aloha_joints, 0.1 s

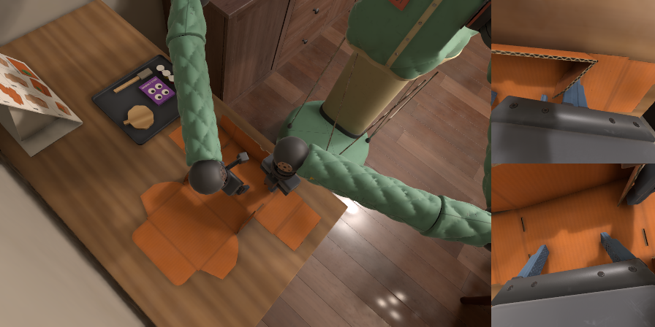R joints 85 26 -105 79 114 -90 52, 778 -78 18, -52 1 -86, 2 100 0, 100. L joints 75 32 -90 106 72 -86 67, 722 35 26, 5 1 -100, 13 99 2, 0. Torso joints 622. Base. Camera 1078 120 866, -38 -21 -90, -67 74 11
[1.303, 0.566, -1.567, 1.846, 1.254, -1.492, 1.161, 0.00, 1.487, 0.447, -1.840, 1.384, 1.985, -1.578, 0.903, 0.91, 0.622, 0.000, 0.000, 0.000]

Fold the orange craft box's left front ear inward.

[1.284, 0.526, -1.543, 1.839, 1.286, -1.522, 1.305, 0.00, 1.480, 0.447, -1.845, 1.387, 1.978, -1.570, 0.902, 0.91, 0.621, 0.000, 0.000, 0.000]
